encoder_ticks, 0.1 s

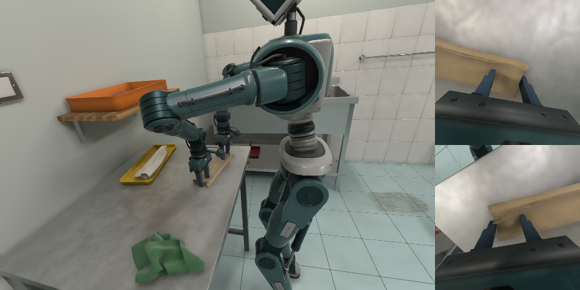R joints 84 35 -126 118 62 -56 -74, 318 -131 834, 1 5 -100, 22 97 5, 51. L joints 85 27 -125 108 72 -54 -101, 359 96 834, 0 -5 -100, 15 99 -5, 51. Torso joints 471. Base. Camera 66 767 1330, 28 -86 -42, -96 -26 -10
3000,2445,610,3396,2754,1413,1208,51,3016,2351,629,3276,2872,1431,899,51,471,0,0,2048

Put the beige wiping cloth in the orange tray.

2996,2440,613,3391,2754,1418,1210,43,3011,2346,632,3269,2880,1435,894,43,471,0,0,2048
